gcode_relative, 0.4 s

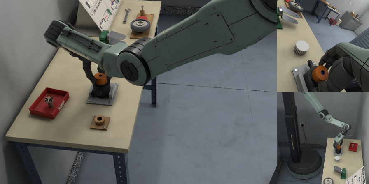R 523 -433 931, 0 0 -100, -83 -56 0, 41, tips 9 25 147, 32 85 150, 7 86 150, -13 52 67. Camera 253 468 1657, 10 -74 -66, -99 -11 -3

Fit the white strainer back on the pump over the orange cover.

G91 G1 X0.4 Y-0.4 Z26.9 A0.0 B0.0 C10.8 S68.1
M100 (thumb) 9.5 -12.1 1.1
M100 (index) -0.7 15.5 0.1
M100 (middle) 1.2 14.2 0.1
M100 (ring) 0.0 -2.9 11.0
